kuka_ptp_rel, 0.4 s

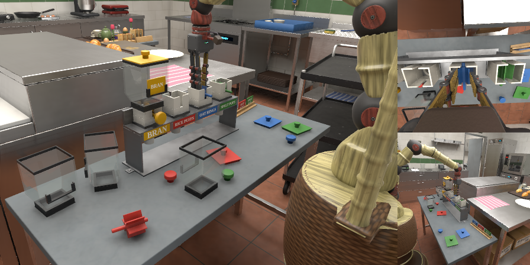R joints -2 15 22 81 0 63 -1, 639 25 236, -2 0 -100, 6 -100 0, 30. Torso joints 110. Base. Camera -149 815 566, 64 -64 -43, -70 -72 3

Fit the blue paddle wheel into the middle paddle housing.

PTP_REL {A1 -0.01, A2 0.23, A3 0.36, A4 0.21, A5 0.00, A6 -0.80, A7 0.01}
GRIP(25.5)
